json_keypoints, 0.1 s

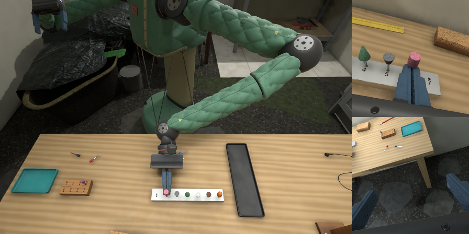R 583 -24 1128, 47 57 -67, 71 -70 -10, 110. L 631 720 834, 64 65 -40, 71 -70 0, 2. Camera 740 901 1473, -43 -47 -77, -72 69 -2
{"right": {"points": [527.0, -93.0, 1208.5, 537.5, 21.4, 1134.8, 629.5, -69.5, 1121.5]}, "left": {"points": [553.4, 642.2, 881.8, 638.5, 712.6, 833.7, 622.9, 728.1, 833.7]}}

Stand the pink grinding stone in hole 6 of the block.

{"right": {"points": [527.1, -93.0, 1208.2, 537.6, 21.4, 1134.6, 629.6, -69.5, 1121.3]}, "left": {"points": [553.8, 642.2, 880.5, 638.0, 713.3, 832.0, 623.8, 727.3, 832.1]}}
